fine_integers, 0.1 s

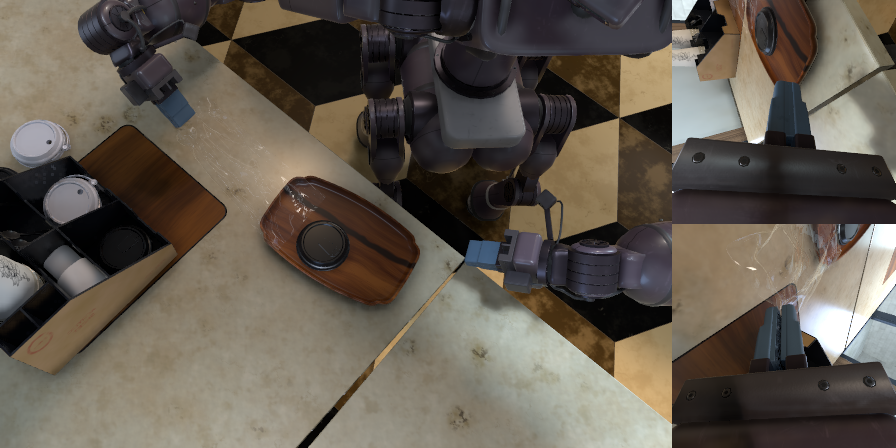R 329 -624 871, 50 54 -68, 45 51 73, 2. L 592 -157 861, -34 -82 -46, 16 43 -89, 0. Camera 901 -451 1760, -38 8 -92, 6 100 6
32866,-62377,87147,9488,24598,10678,166,59183,-15685,86052,-4705,-24790,14952,0

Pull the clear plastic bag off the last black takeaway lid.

30215,-62640,83669,10165,24412,10222,21,59254,-15705,85980,-4690,-24791,14944,0
